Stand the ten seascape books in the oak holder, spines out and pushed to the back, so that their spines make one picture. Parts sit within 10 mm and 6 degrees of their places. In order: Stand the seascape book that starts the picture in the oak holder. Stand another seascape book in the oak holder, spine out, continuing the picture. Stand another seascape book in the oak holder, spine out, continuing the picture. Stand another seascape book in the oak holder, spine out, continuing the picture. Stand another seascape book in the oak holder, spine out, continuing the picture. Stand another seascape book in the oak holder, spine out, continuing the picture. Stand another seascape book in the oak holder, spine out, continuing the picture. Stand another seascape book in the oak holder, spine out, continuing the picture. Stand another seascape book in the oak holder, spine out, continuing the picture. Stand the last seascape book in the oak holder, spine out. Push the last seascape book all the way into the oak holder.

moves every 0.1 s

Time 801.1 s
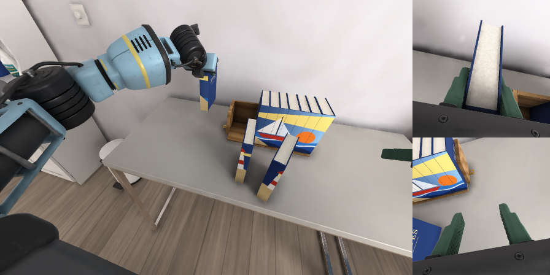C543 R597563304523568570595500469052e633539208 L499557407527559577595498468035e423537319 E517542

Re500500500 L533470465501500498500e511482498
L540479463500500497500e518484499
L543489464500500497500e521491499
L545496465500500497500e525496499
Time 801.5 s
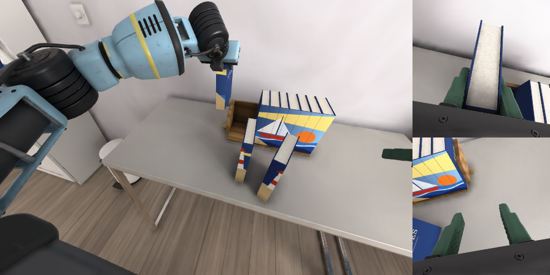C543 R597563304523568570595500469052e633539208 L512548394528559576595496469035e430531318 E517542

L545503467500499497500e530499499
L542513470499499497500e530505499
L535529479500500497500e523512500
Re500498499 L524543490
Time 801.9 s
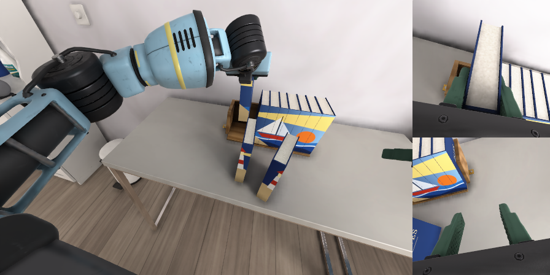C543 R597562304523568570595500469052e633539208 L532554379530558576595491470035e442533318 E517542

L513549500
L506547505500500499500
L502540505
L501523503
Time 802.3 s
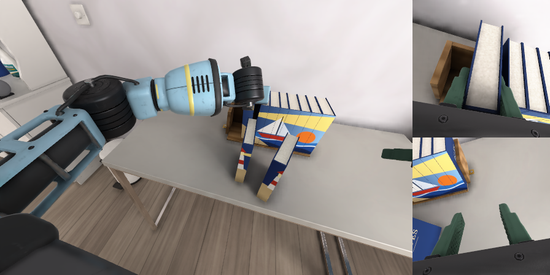C543 R597563304523568570595500469052e633539208 L536574380530558576595490470035e445543318 E517542

L500510501
hold
hold
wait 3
L500497499
